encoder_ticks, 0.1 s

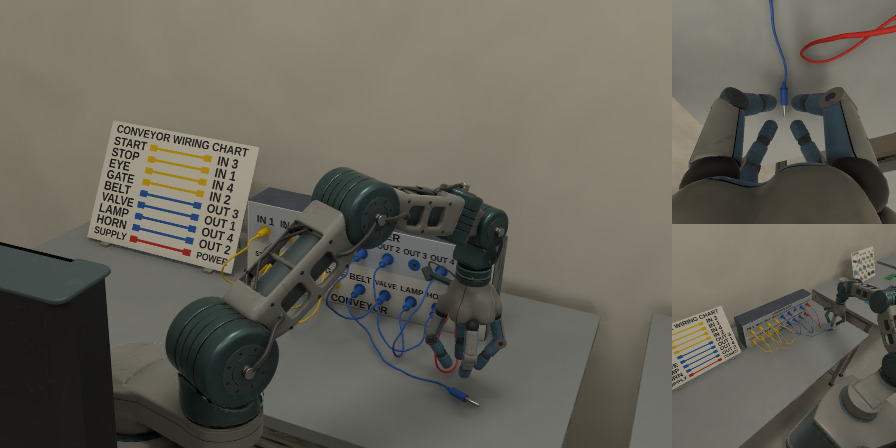R joints 103 -75 47 68 0 65 41, 454 -398 881, 0 0 -100, 35 -94 0, 34, tips 0 -27 157, 27 0 157, 0 26 157, -27 0 157. Torso joints 565. Base. Camera -749 -604 1625, 86 33 -38, 37 -93 5
3225,1197,2583,2818,2045,2788,2514,34,0,-27,157,27,0,157,0,26,157,-27,0,157,565,0,0,2048

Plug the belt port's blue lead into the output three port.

3223,1176,2609,2844,2045,2737,2534,34,0,-26,157,27,0,157,0,26,157,-27,0,158,565,0,0,2048
